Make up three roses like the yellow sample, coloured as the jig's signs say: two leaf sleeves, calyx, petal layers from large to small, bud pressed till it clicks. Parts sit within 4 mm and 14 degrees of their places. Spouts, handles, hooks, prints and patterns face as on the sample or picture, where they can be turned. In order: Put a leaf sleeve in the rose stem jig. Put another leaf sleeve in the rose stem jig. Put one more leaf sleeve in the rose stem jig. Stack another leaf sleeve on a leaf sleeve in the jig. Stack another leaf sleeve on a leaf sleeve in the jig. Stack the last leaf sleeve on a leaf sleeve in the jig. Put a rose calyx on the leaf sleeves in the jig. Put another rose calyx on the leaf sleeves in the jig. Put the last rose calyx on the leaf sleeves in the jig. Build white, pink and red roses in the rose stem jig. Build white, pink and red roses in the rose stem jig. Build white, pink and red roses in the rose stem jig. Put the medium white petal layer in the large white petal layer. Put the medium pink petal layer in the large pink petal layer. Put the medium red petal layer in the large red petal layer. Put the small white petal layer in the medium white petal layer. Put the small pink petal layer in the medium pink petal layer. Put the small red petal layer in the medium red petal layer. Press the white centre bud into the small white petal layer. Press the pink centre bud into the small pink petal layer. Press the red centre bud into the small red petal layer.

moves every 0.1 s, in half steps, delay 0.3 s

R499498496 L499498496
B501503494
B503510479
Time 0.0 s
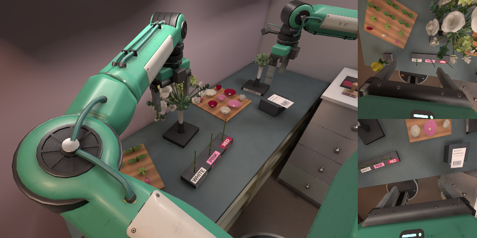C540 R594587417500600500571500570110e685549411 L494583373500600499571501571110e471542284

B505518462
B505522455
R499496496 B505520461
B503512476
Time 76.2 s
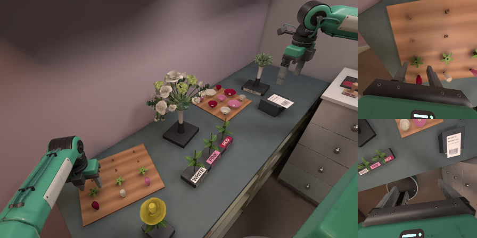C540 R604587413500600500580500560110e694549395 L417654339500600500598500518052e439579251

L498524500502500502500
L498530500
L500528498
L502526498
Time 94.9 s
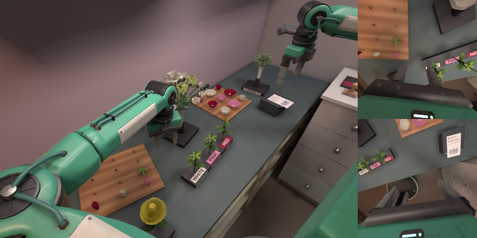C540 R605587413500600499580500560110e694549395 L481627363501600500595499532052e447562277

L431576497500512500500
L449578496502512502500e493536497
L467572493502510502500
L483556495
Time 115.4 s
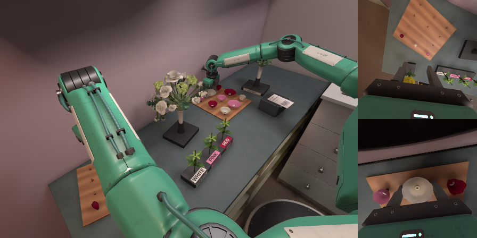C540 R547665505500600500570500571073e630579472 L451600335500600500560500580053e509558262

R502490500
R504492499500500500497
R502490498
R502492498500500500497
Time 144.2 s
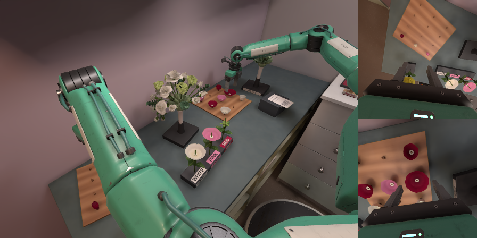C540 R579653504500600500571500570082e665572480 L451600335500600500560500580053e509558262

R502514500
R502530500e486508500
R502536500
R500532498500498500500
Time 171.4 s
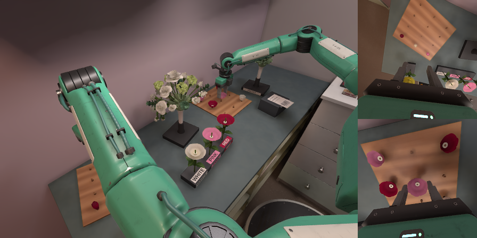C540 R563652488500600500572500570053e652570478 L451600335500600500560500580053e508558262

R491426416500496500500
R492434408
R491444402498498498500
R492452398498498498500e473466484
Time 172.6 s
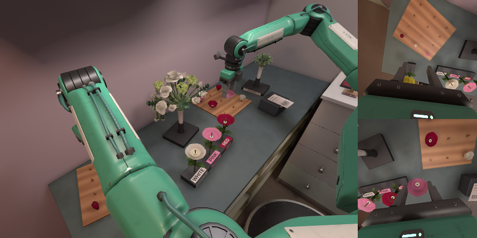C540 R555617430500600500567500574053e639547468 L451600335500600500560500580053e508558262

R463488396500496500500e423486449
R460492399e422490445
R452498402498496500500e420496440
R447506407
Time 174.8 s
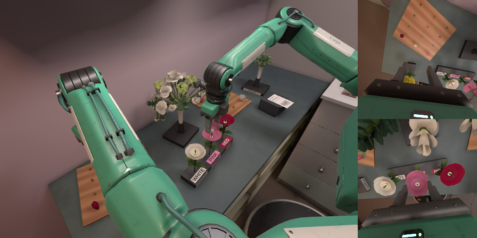C540 R531620382500600500563500577053e601546440 L451600335500600501560500580053e508558262

R504510497500498502500
R504510499
R502508502e498502498
R502510502
R504510499
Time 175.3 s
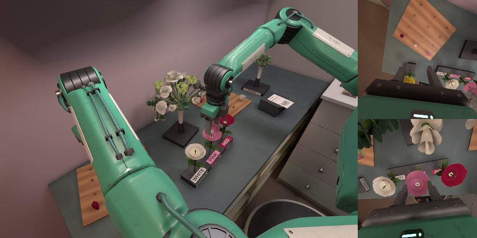C540 R531622382500600500563500578053e601546440 L451600335500600501560500580053e508558262

R504510499
R502508502
R502510502
R502510500
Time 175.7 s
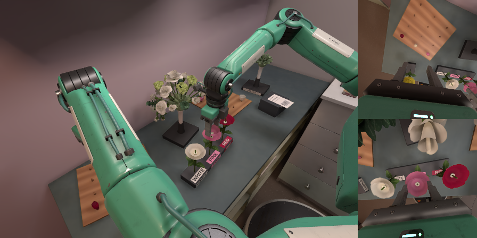C540 R531625382500600500563500578053e601547440 L451600335500600501560500580053e508558262

R502508500
R502506500
hold
hold
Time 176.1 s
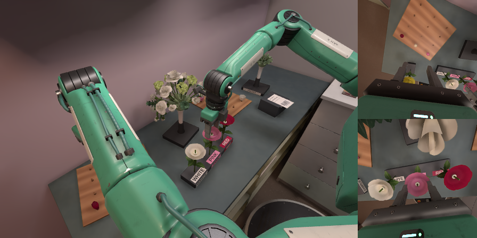C540 R531627382500600500563500578053e600548440 L451600335500600501560500580053e508558262

hold
R504498501500500500512
hold
hold
hold
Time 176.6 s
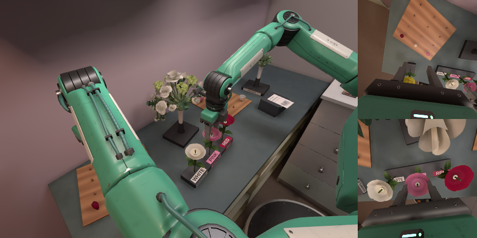C540 R531628382500600500563500578053e600548440 L451600335500600501560500580053e508558262

R504484501
R509458505
R525444520498502500500
R552448548e555472542
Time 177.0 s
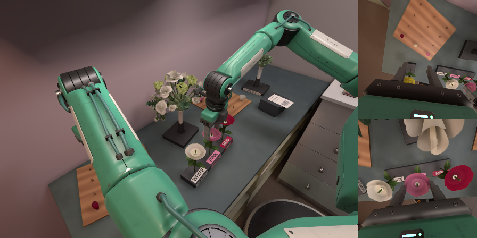C540 R531627382500600500563500578065e600548440 L451600335500600501560500580053e508558262

R566462575500504500500
R567478591
R558494598500504500500
R549504604e574514557
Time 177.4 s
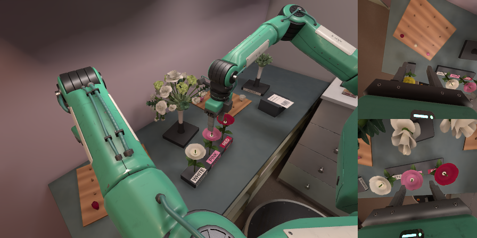C540 R538617389500600500564500577065e612542448 L451600335500600501560500580053e508558262

R539512605500504498500e567518550
R529516607500504500500e560524543
R519522608500504500500e551530539
R513528609500504500500e542532532
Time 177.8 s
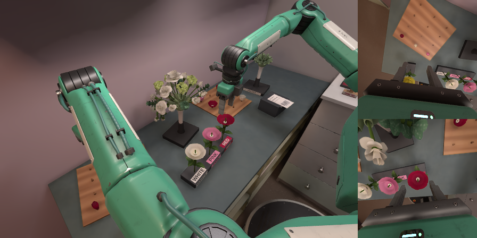C540 R549617411499600500565501576065e628544462 L451600335500600500560500580053e508558262

R507534608502504500500
R501536607502504500500
R494540604500504500500
R490546601500504500500
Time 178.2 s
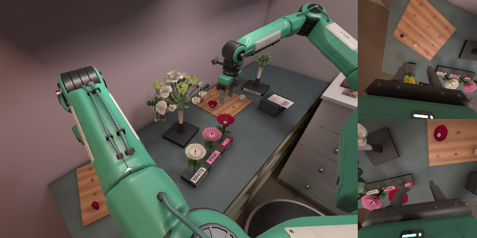C540 R553622434500600499568501573065e639551469 L451600335500600500560500580053e508558262

R487554595e489536508
R484562592502504502500
R484568579502504502500
R488574563
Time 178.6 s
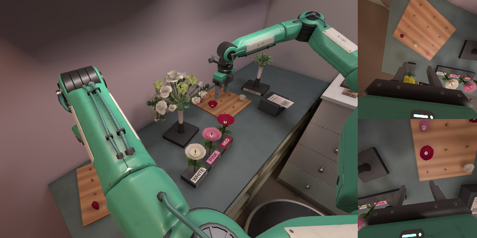C540 R551632456500600499570501572065e641559473 L451600335500600500560500580053e508558262

R490566540500502500500
R495550519
R499528504
R502510498
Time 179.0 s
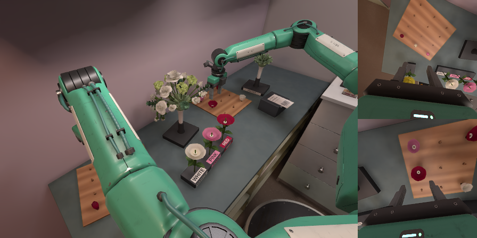C540 R548647472500600499571500570065e637568474 L451600335500600500560500580053e509558262

R502500498
hold
hold
hold
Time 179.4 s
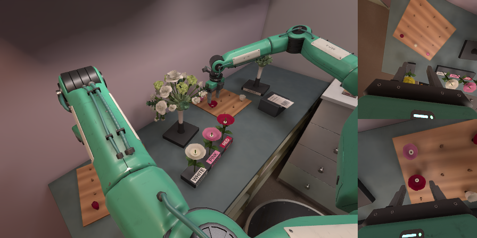C540 R547653473500600499572500570065e637570474 L451600335500600500560500580053e509558262

hold
R499498496
hold
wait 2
R504514499
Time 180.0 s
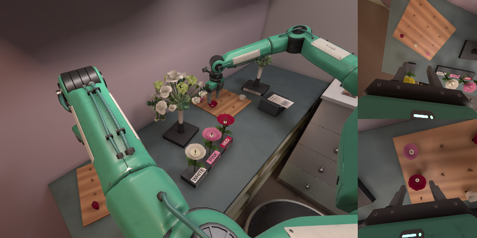C540 R547653473500600499572500570065e636570474 L451600335500600500560500580053e509558262

R504528499502500502500e489508498
R502532500
R500522500
R502514500
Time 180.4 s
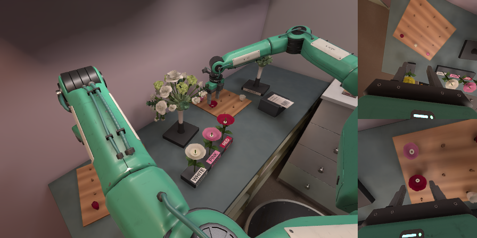C540 R547656473500600500572500570065e636571474 L451600335500600500560500580053e508558262

R502506500
hold
hold
R502498500500498500485
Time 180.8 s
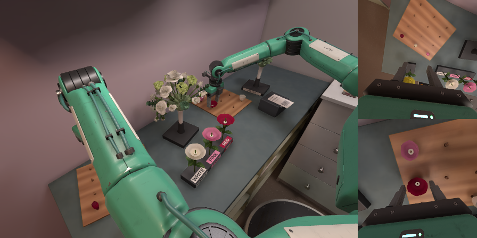C540 R547660473499600500572500570065e635572474 L451600335500600500560500580053e508558262

hold
R502498500500500500500
hold
R502494500
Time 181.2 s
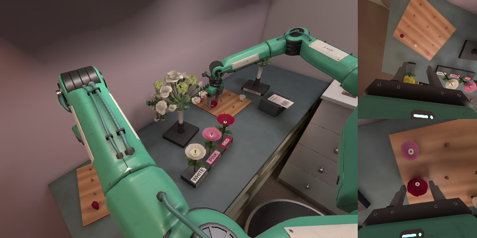C540 R547660473500600500571500570053e635572474 L451600335500600500560500580053e508558262

R502478500500500500496
R504460497
R506438487
R510424474500498500500
R513418455
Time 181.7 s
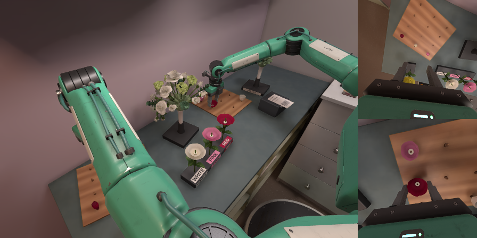C540 R547657473500600500571500570053e636570474 L451600335500600500560500580053e508558262

R517418439500496500500e509454493
R519424426500496498500
R517430418500496498500
R514436413500496500500
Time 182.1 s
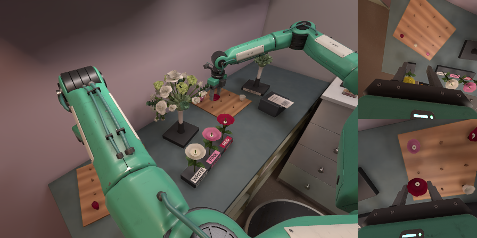C540 R549641466499600500570500571053e640562473 L451600335500600500560500580053e508558262

R512440411500496500500
R508446408498496500500
R505450404498496498500e476464477
R503456402500496498500e467464473
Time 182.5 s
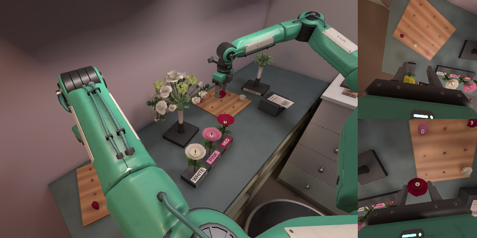C540 R552627449499600501568500573053e641553471 L451600335500600500560500580053e508558262

R498460399500494500500e461468470
R492470398e452474467
R488482399498496500500e446480464
R486504409500496500500e444492466
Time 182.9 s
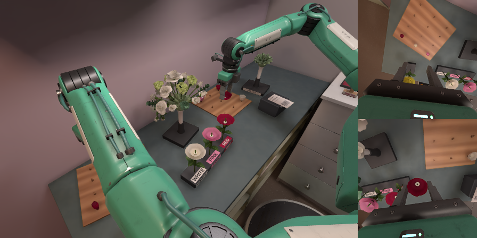C540 R553617428500600501566499575053e635545465 L451600335500600500560500580053e508558262

R486522427500496500500e447504470
R491532457e463512484
R497530482e479514495
R502516498
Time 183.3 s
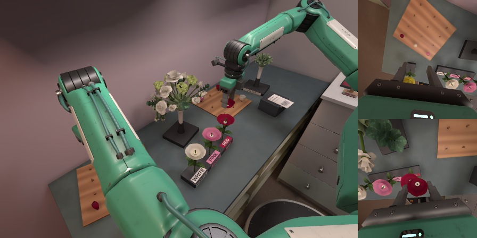C540 R550615408500600501563499577053e624542458 L451600335500600500560500580053e508558262

R504504499
hold
hold
hold
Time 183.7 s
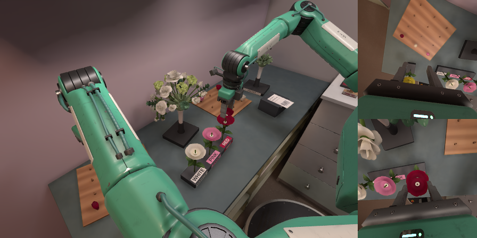C540 R548620404500600501563500578053e622544457 L451600335500600500560500580053e508558262

hold
R502500502
R503500504
hold
R504498501
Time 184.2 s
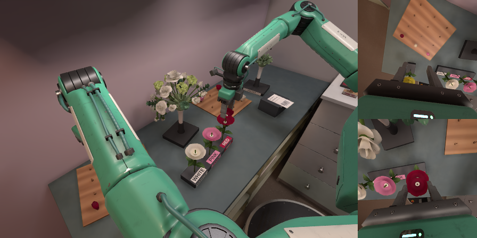C540 R549620404500600501563500578053e622544457 L451600335500600500560500580053e508558262

hold
hold
R502500500
R502506500498500500500
R502510500
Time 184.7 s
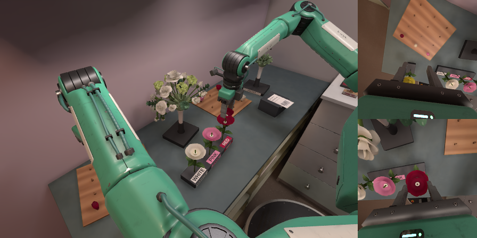C540 R549620404500600501563500578053e622544458 L451600335500600500560500580053e508558262

R502510500
R502508500
R504508499
R504508499
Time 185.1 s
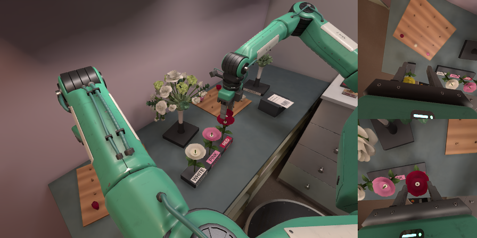C540 R549622404500600500563500578053e621545458 L451600335500600500560500580053e508558262

R502508502
R502508502
R502508500
R502508500
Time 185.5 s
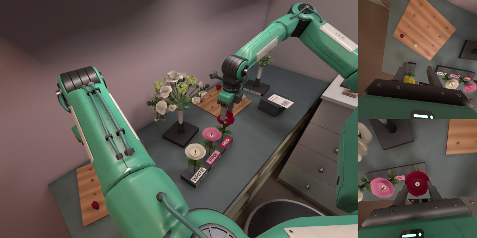C540 R549624404500600500563500578053e621546458 L451600335500600501560500580053e508558262

R502508500
R504508499
R504508501
R502506502
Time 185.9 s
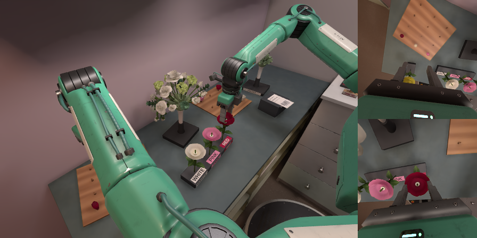C540 R549626404500600500563500578053e620547458 L451600335500600500560500580053e508558262

hold
hold
R502500500500502500512
hold
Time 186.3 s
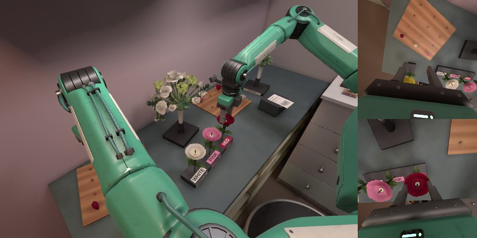C540 R549628404500600500563500578053e620548458 L451600335500600500560500580053e508558262

hold
hold
R504494501
R505472503
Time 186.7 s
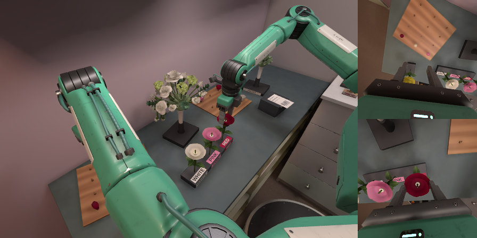C540 R548628404500600500564500577065e620548458 L451600335500600500560500580053e508558262

R508452511e518476499
R524450539
R542460570500502500482
R551480589
R554498595500504500500
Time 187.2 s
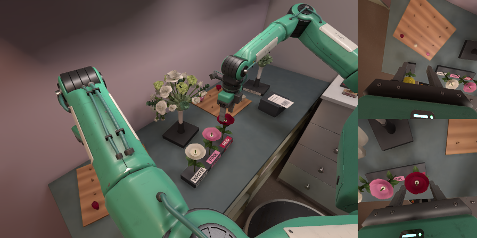C540 R549622406500600500563500577065e625544460 L451600335500600501560500580053e508558262

R554510595e579520540
R554516595502504500500e576518532
R553522593502504500500e574526531
R551526591500504500500e571536529
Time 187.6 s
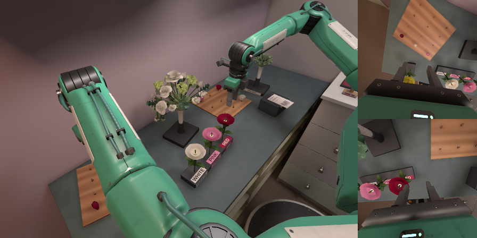C540 R560619425500600499565501576047e643547469 L451600335500600500560500580053e508558262

R551530591500504500500e569534524
R551532591e564532518
R551532589502504500500e559532515
R549536589502504500500e557534513
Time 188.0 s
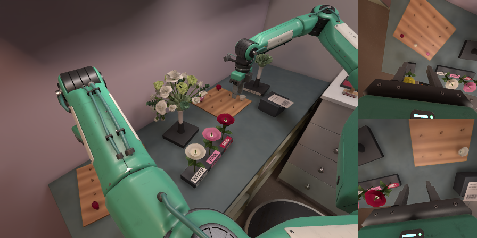C540 R570624445500600499567501574047e659554476 L451600335500600500560500580053e508558262

R548540588500504500500e552534510
R548544586500504500500e546532507
R548548584502504500500
R545552580502504500500
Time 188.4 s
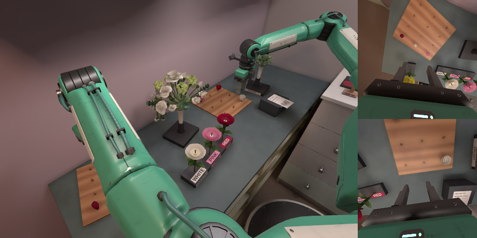C540 R581632464500600500569500572047e673561479 L451600335500600500560500580053e508558262

R539556569
R531556554500502500500
R517546534
R508534515
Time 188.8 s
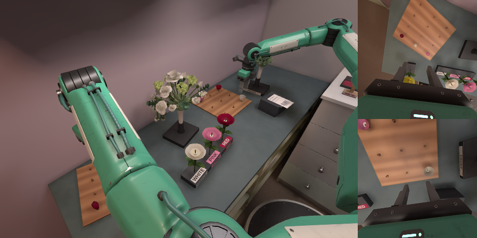C540 R591643482500600500571500570047e682568480 L451600335500600500560500580053e508558262

R503516504
hold
hold
hold
